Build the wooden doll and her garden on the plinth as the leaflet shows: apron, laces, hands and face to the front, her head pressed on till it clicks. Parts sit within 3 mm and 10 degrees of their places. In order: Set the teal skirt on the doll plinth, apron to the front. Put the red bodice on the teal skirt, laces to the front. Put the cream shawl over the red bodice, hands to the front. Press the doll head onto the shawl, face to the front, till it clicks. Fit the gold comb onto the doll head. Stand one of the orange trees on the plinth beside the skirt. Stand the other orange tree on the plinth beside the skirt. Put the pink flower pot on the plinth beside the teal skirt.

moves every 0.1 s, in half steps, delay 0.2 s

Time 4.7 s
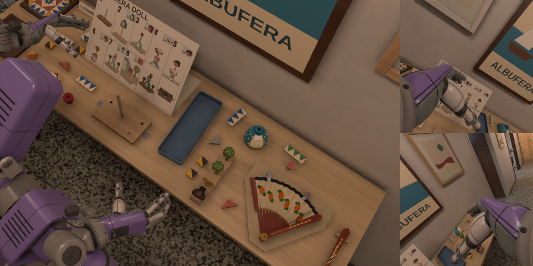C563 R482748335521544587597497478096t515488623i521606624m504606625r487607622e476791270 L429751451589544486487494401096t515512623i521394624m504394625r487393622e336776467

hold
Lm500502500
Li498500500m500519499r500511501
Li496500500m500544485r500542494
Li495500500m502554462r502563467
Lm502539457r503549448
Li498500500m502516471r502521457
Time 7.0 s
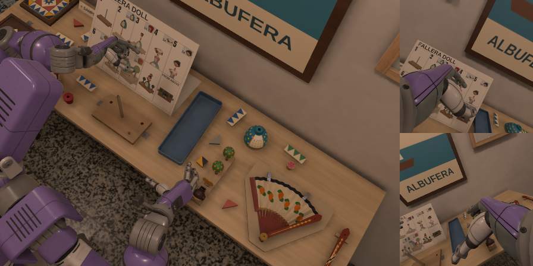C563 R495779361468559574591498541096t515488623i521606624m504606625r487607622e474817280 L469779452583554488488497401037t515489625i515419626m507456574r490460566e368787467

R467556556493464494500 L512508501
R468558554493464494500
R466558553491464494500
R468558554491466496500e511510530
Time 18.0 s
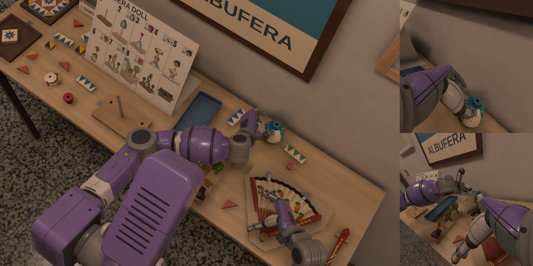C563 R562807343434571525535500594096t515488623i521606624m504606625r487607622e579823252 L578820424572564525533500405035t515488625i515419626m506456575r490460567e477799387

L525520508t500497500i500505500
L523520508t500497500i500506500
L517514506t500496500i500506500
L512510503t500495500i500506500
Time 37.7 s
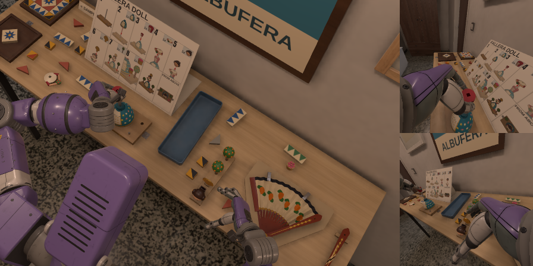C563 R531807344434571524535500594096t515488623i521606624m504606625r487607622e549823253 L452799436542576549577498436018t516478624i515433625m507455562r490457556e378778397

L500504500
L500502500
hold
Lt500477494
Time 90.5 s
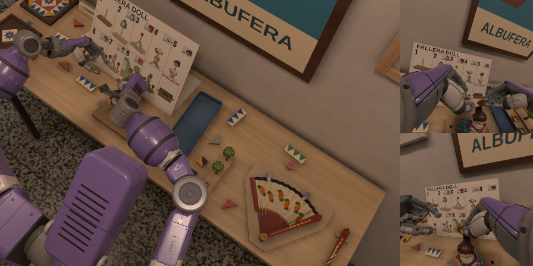C563 R457792440451572549568496574000t516541625i516556626m506544566r490542559e511767340 L440783450567565463454498411018t516476624i515430625m507457574r490460566e359779387

hold
R500500500
hold
R502500500500498500500
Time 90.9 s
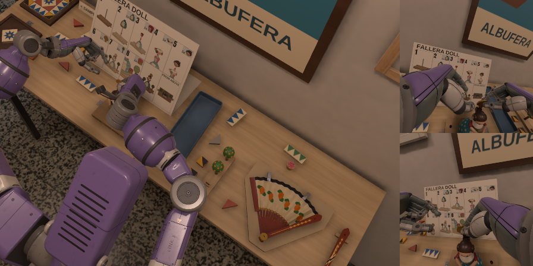C563 R456792439453573550569495573000t516541625i516556626m506544566r490542559e510767340 L440783450567565463454498411018t516476624i515430625m507457574r490460566e359779387

R502502500500496498500
R500506500
R500506500
R500506500
R500508500
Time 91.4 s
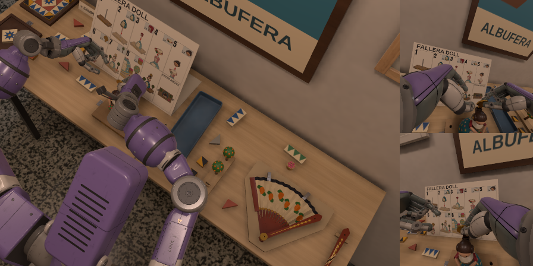C563 R457793440453573549567494574000t516541625i516556626m506544566r490542559e511767340 L440783450567565463454498411018t516476624i515430625m507457574r490460566e359779387

R500508500
R500506500
hold
hold
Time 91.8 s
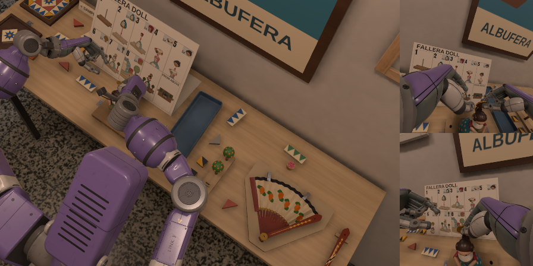C563 R457794440453573549567494574000t516541625i516556626m506544566r490542559e511768340 L440783450567565463454498411018t516476624i515430625m507457574r490460566e359779387

hold
R500504500
R500508500
R500510500
R500510500
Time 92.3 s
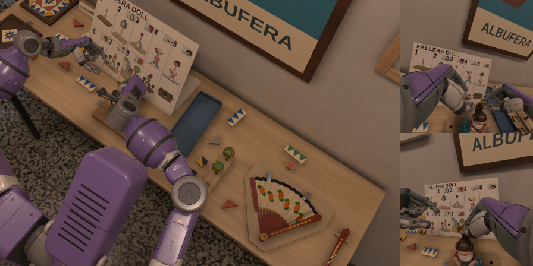C563 R456795440453573549567494574000t516541625i516556626m506544566r490542559e511769340 L440783450567565464454498411018t516476624i515430625m507457574r490460566e359779387

hold
hold
R500502500
hold
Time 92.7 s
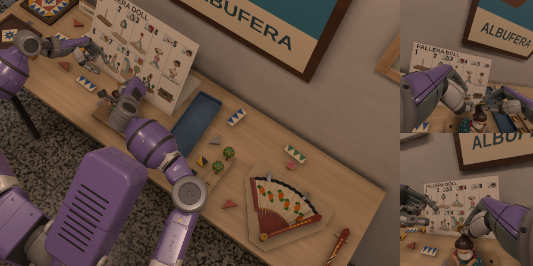C563 R456797439453573549567494574000t516541625i516556625m506544566r490542559e511769340 L440783450567565464454498411018t516476624i515430625m507457574r490460566e359779387

Rt500505499i500496499
Rt500502500i500498500
R500500500t500499500i500501500
Rt500498500
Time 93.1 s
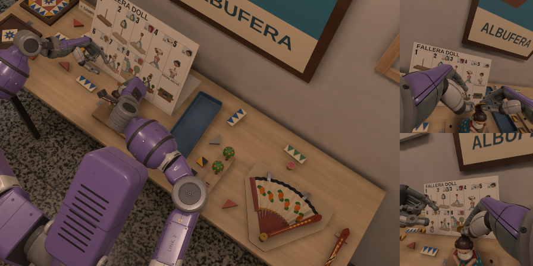C563 R456797439453573549567494574000t516541625i516557626m506544566r490542559e511769340 L440783450567565464454498411018t516476624i515430625m507457574r490460566e359779387

Rt500498499i500502499
Rt500498500i500503500
Rt500493500i499506500m500500501r500500501
Rt499491500i499506500m500500504r500499504
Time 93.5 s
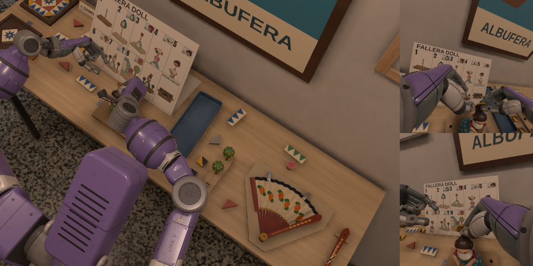C563 R457797439453573549567494574000t516539625i516558625m506544566r490542559e511769340 L440783450567565463454498411018t516476624i515430625m507457574r490460566e359779387

Ri499503500m500500505r500499505
Rm500500505r500499505
R503496497t500497500i500501500m500499503 L497504495
R514480487t500493500i500506500m500500502r500499502 L489518479500498502500
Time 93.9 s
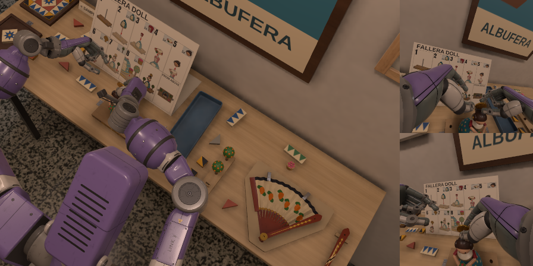C563 R456797439453573549567494574008t515531625i515564625m506544571r490541563e511769340 L440783450567565463454498411018t516476624i515430625m507457574r490460566e359779387

R522466477t500488500i500512500m500500502 L480534458501496502500
R528462472t500484500i500516500 L471544441503494503500
R533466469t500483500i500517500 L467552434503492503500
R547482462501498496500t500484500i500515500 L467554434503492505500
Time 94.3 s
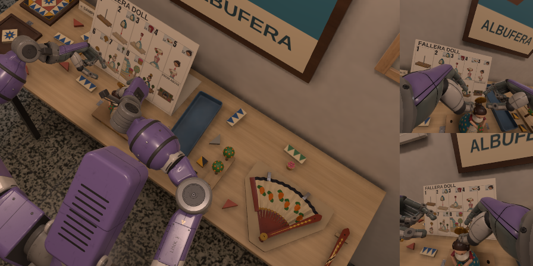C563 R460792436453573549567494574022t515521625i515573626m506543574r490540566e517766337 L437788444567566466455498410018t516476624i515430625m507457574r490460566e350780379

R561500454504494493500 L467554434503492505500
R573514446506492491500 L467554434501492504500
R581522442506492491500 L469550434501494502500
R581526442506492491500 L474542446501496502500e471500443
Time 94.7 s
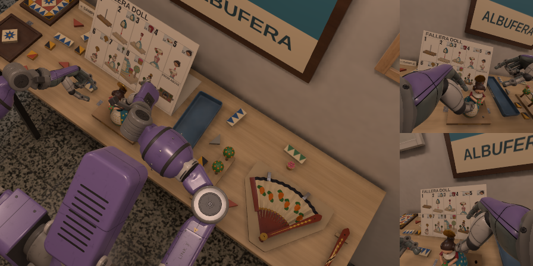C563 R471789427454574550565490575048t515504625i515590626m506543574r490540566e531766328 L429800430567569472462500408018t516476624i515430625m507457574r490460566e338780363

R581528442506492491500 L481532462501496502500
R583528442506492491500e568516420 L490516481
R583528440506492491500e563516415 L498506493
R583526440506492491500e556520409
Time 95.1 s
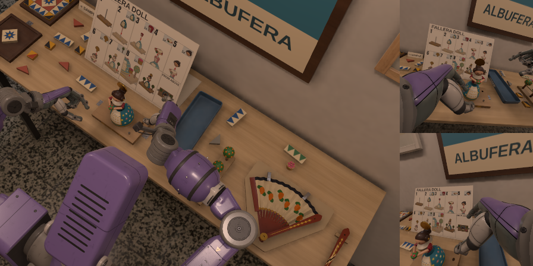C563 R488795414457574551560481578049t515503625i515591626m506543574r490540566e547770312 L424808420567570476466500406018t516476624i515430625m507457574r490460566e333780353

R583528440506492491500e548522407
R581528442506492491500
R581526442508492492500
R585528441508492492500
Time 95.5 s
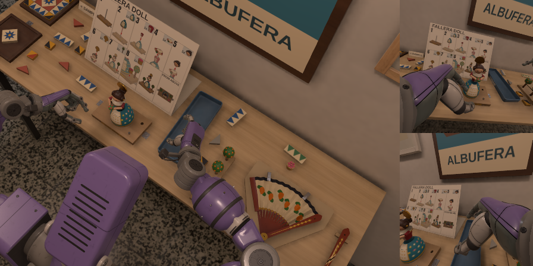C563 R506800401459574553554473580049t515503625i515591626m506543574r490540566e558775292 L424808420567570475465500406018t516476624i515430625m507457574r490460566e333780353

R583526442508492492500
R583528442507492489500
R581528442507492489500e504498410
R580528444508492492500 Le500500500
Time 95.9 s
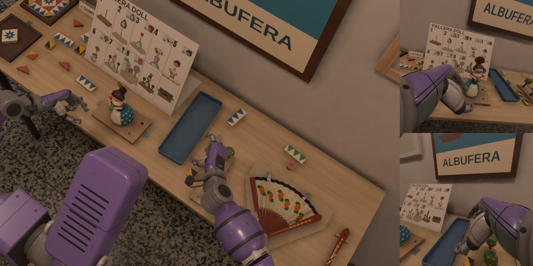C563 R524806388460573555547464581049t515503625i515591626m506543574r490540566e562780270 L424808420567570475465500406018t516476624i515430625m507457574r490460566e333780353

R571530454508492494500
R542540480505494495500
R511548505
R499530510
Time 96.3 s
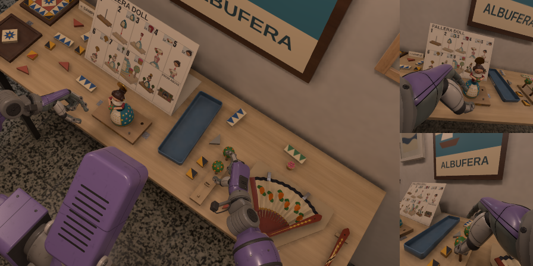C563 R540813377462572558540457581049t515503625i515591626m506543574r490540566e561780257 L424808419567570475465500406018t516476624i515430625m507457574r490460566e333780353

hold
hold
hold
R496506507t500501500i500498500
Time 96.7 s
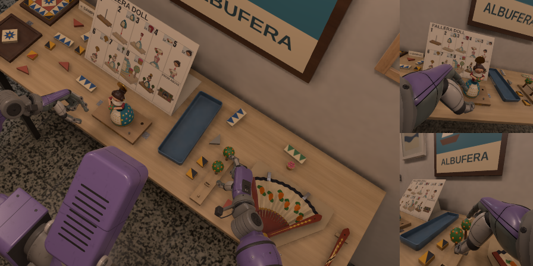C563 R541818379462572557539456581049t515503625i515591626m506543574r490540566e562783259 L424808420567570475465500406018t516476624i515430625m507457574r490460566e333780353

R490514514t500502500i500496500
R489520518
R489522518t500502500i500496500
R487522517t500502500i500496500e498536516
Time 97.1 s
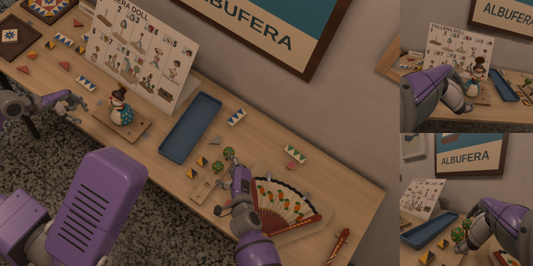C563 R539820381462573557539457581047t515504625i515588626m506543574r490540566e562785261 L424808420567570475465500406018t516476624i515430625m507457574r490460566e333780353

R488520516t500502500i500496500
R493516513t500502500i500496500
R493512511t500502500i500496500
R497508505t500502500i500496500e499518506
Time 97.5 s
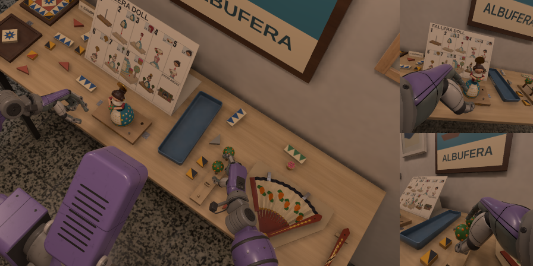C563 R537824384462573557539457581042t515506625i515583626m506543574r490540566e561791265 L424808420567570475465500406018t516476624i515430625m507457574r490460566e333779353

R497506503500500498500t500502500i500495500e499514504
Rt500502500i500495500e499506504
Rt500503500i500495500
Ri500494500
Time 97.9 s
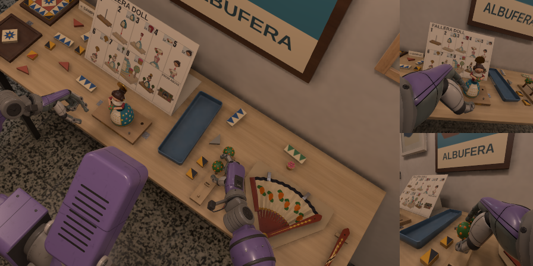C563 R536826385462573557539456581037t515508625i515577626m506543574r490540566e561794266 L424808420567570475465500406018t516476624i515430625m507457574r490460566e333780353

Rt500503500i500494500
Rt500504500i500494500
Rt500504500i499494500
Rt500505500i500494500
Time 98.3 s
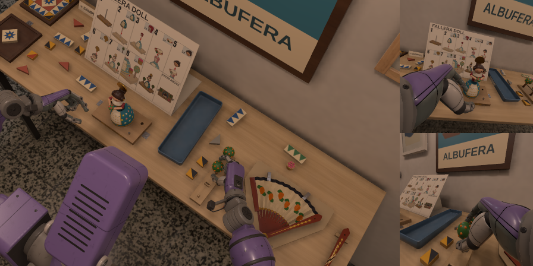C563 R536826385462573557539456581030t515511625i515570626m506543574r490540566e561794266 L424808420567570475465500406018t516476624i515430625m507457574r490460566e333780353

Rt500506500i500494500
Rt500502499i500497499
Rt500506499i501493498m500500499r500500499
Rt500508499i501491497m500500497r500500497
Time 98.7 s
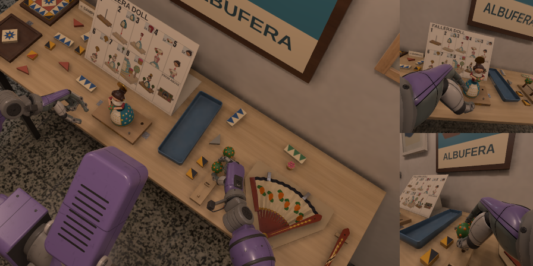C563 R536826385462573557539456581024t515515625i515566626m506543574r490540566e561794266 L424808420567570475465500406018t516476624i515430625m507457574r490460566e333780353

Rt501510499
Ri501492498m500500497r500500497
Rt501509499m500500497r500500497
Rm500500497
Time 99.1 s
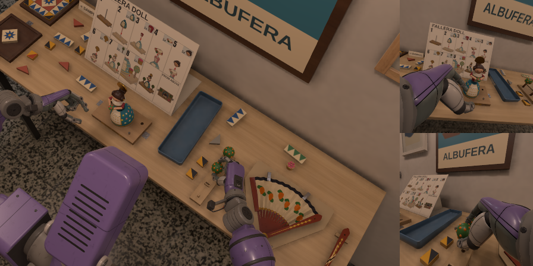C563 R536826385462573557539456581024t515515624i515564625m507543571r490540562e561794266 L424808420567570475465500406018t516476624i515430625m507457574r490460566e333780353

R500496500m500500497r500501497
R500480500
R500462500m500500497r500501498
R493454504500498500500
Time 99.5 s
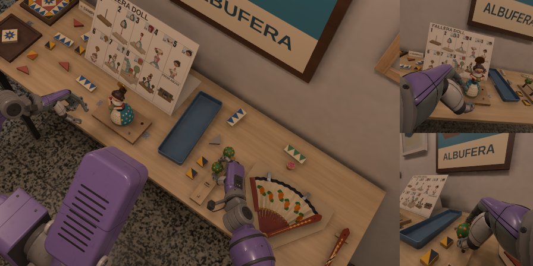C563 R536824386462573557539456581024t515515624i515564625m507544568r490541559e561792266 L424808420567570475465500406018t516476624i515430625m507457574r490460566e333780353

R480456514500494500500
R455466532500486500500m500501499r500501499
R434478549500478500500
R419484560500474500500
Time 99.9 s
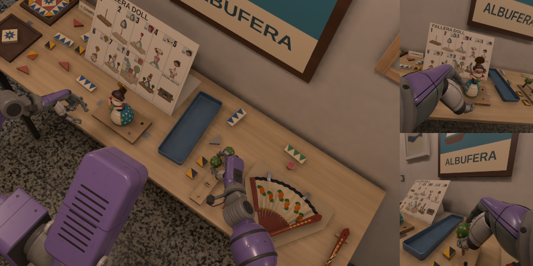C563 R531815389459573556535456583024t515515624i515564625m507544565r490542558e562786270 L424808419567570475465500406018t516476624i515430625m507457574r490460566e333780353

R415484561500474500500
R413486560500474500500
R412488562500472500500
R410492564500472500500
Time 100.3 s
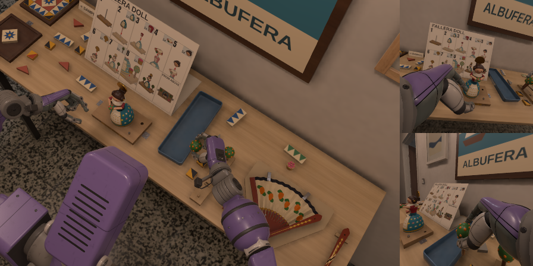C563 R513812402449573546518456588024t515515624i515564625m507544565r490542557e559779289 L424808420567571475465500406018t516476624i515430625m507457574r490460566e333780353

R414494565500474500500
R415498565500474500500
R415500565500474498500
R412506564500474500500e413498592
